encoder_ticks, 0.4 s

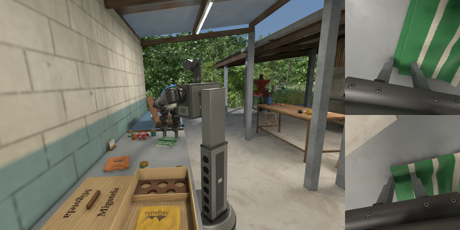R joints 76 4 -113 91 -66 -15 142, 437 -46 19, 1 0 -100, -57 82 -1, 37. L joints 78 -10 -123 48 -61 12 9, 564 25 14, -3 3 -100, -58 82 4, 40. Torso joints 819. Base. Camera -926 1015 602, 79 -59 -19, -61 -79 -5
2914,2096,761,3086,1297,1877,3662,37,2937,1930,643,2591,1357,2185,2156,40,819,0,0,2048

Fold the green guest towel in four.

2914,2096,761,3084,1297,1879,3660,37,2929,1911,629,2551,1356,2208,2140,30,818,0,0,2048
